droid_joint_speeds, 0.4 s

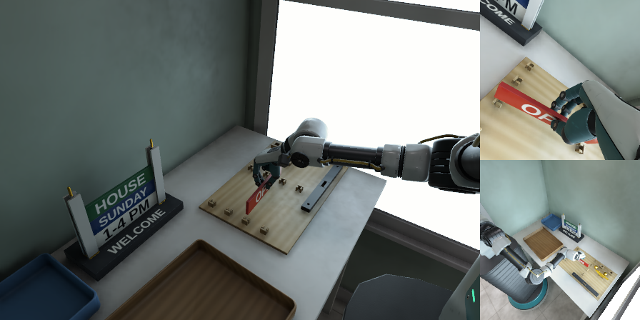R joints -10 52 89 44 -43 13, 404 -540 80, 0 0 -100, 98 -18 0, 1, tips 16 39 123, 29 54 124, 6 56 124, -10 40 63, -20 38 55. Torso joints 456. Base. Camera 182 179 698, 32 -75 -58, -91 -41 3

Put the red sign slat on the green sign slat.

[0.44, -0.20, 0.28, -0.27, -0.66, 0.14, 1.00, 0.000, 0.000, 0.000, 0.000, 0.000, 0.000, 0.000, 0.000, 0.000, 0.000, 0.000, 0.000, 0.000, 0.000, 0.000, 0.000, 0.000, 0.000, 0.000]
